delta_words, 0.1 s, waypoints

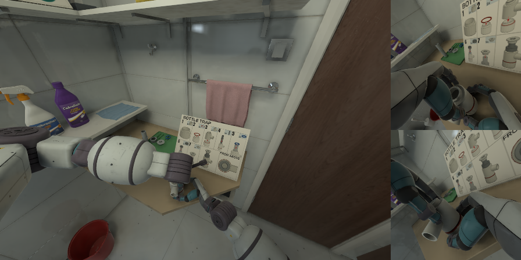R -88 635 377, -95 31 10, 11 0 99, 58, tips 23 18 153, 31 96 155, 7 97 155. L -97 554 378, 0 100 1, 55 0 -83, 65, tips 22 -14 154, 34 -100 155, 9 -100 155. Base. Camera 661, 0 57 82, 100 0 0

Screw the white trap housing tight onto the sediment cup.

R right 1 down 4 away 1 tipnear 1 close 14t498537491i499477495m500488497 L away 1 cw 1 close 6t500502500i500507500m500507500 B500500500
